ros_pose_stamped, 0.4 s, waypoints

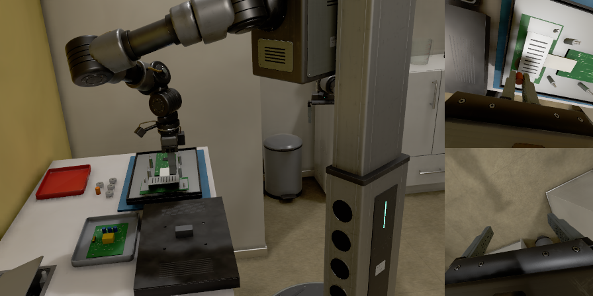R 425 -503 24, 0 0 -100, 74 68 0, 110. L 346 319 97, 0 0 -100, 83 -56 0, 14. Base. Camera -717 955 645, 73 -57 -37, -63 -77 -6
right_pose: {position: {x: 0.4245, y: -0.5033, z: 0.0240}, orientation: {x: -0.402, y: -0.915, z: 0.000, w: 0.000}}
right_gripper: {position: 0.1100}
left_pose: {position: {x: 0.3458, y: 0.3187, z: 0.0966}, orientation: {x: -0.882, y: -0.471, z: 0.000, w: 0.001}}
left_gripper: {position: 0.0138}
base: {forward: 0.0000, left: 0.0000, turn_left: 0.000}

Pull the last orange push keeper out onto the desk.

right_pose: {position: {x: 0.4247, y: -0.5028, z: 0.0244}, orientation: {x: -0.402, y: -0.915, z: 0.000, w: 0.000}}
left_pose: {position: {x: 0.4557, y: 0.4455, z: 0.1016}, orientation: {x: -0.882, y: -0.471, z: 0.000, w: 0.000}}
left_gripper: {position: 0.0000}
